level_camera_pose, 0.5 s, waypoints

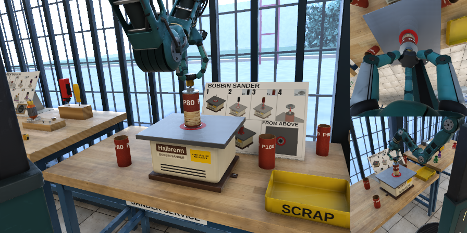R 38 102 850, 1 100 0, 30 -1 -95, 43, tips 0 -30 152, 26 15 153, -25 14 152. Base. Camera 1168, -2 27 96, 100 8 0
R510525462501600500530499405043t500500500i500500500m500500500 B500500500

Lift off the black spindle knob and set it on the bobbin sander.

R509524463500600500577500436028t500508497i487492495m512493495
